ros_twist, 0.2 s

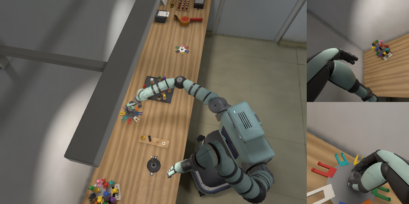R 632 -507 94, 21 38 -90, 87 -49 0, 16, tips 12 23 104, 18 50 105, 3 53 105. L 486 111 641, 0 0 -100, -100 0 0, 81, tips 13 10 103, 18 -89 104, 3 -90 105. Base. Camera 595 250 1498, -10 -49 -87, -95 30 -6

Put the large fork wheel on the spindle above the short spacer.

right_twist: {linear: {x: -0.016, y: 0.164, z: 0.154}, angular: {x: -0.01, y: 0.00, z: 0.59}}
right_gripper: {position: 0.001}
right_thumb: {thumb_x: 0.000, thumb_y: 0.000, thumb_z: 0.000}
right_index: {index_x: 0.000, index_y: 0.000, index_z: 0.000}
right_middle: {middle_x: 0.000, middle_y: 0.000, middle_z: 0.000}
left_twist: {linear: {x: -0.001, y: 0.002, z: 0.000}, angular: {x: 0.00, y: 0.00, z: 0.00}}
left_gripper: {position: 0.081}
left_thumb: {thumb_x: 0.000, thumb_y: 0.000, thumb_z: 0.000}
left_index: {index_x: 0.000, index_y: 0.000, index_z: 0.000}
left_middle: {middle_x: 0.000, middle_y: 0.000, middle_z: 0.000}
cmd_vel: {linear: {x: 0.000, y: 0.000}, angular: {z: 0.00}}
